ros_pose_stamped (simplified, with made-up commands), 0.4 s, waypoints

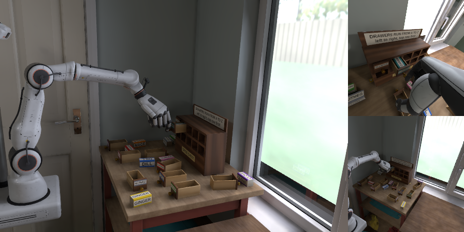R 696 69 175, 23 28 -93, 59 -80 -10, 42, tips 22 23 176, 21 110 178, 9 62 105, -14 57 94, -30 55 84. Base. Camera 188 -1279 600, 39 89 -25, 92 -39 3
pose: {position: {x: 0.6961, y: 0.0687, z: 0.1753}, orientation: {x: -0.937, y: -0.297, z: -0.153, w: 0.101}}
gripper: {position: 0.0417}
thumb: {thumb_x: 0.0217, thumb_y: 0.0225, thumb_z: 0.1763}
index: {index_x: 0.0213, index_y: 0.1095, index_z: 0.1780}
middle: {middle_x: 0.0090, middle_y: 0.0615, middle_z: 0.1053}
ring: {ring_x: -0.0140, ring_y: 0.0571, ring_z: 0.0939}
little: {little_x: -0.0300, little_y: 0.0554, little_z: 0.0844}
base: {forward: 0.0000, left: 0.0000, turn_left: 0.000}

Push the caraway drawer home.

pose: {position: {x: 0.7369, y: 0.0680, z: 0.1761}, orientation: {x: -0.937, y: -0.296, z: -0.153, w: 0.101}}
gripper: {position: 0.0434}
index: {index_x: 0.0215, index_y: 0.1103, index_z: 0.1781}
middle: {middle_x: 0.0090, middle_y: 0.0614, middle_z: 0.1049}
ring: {ring_x: -0.0140, ring_y: 0.0571, ring_z: 0.0938}
little: {little_x: -0.0305, little_y: 0.0556, little_z: 0.0843}
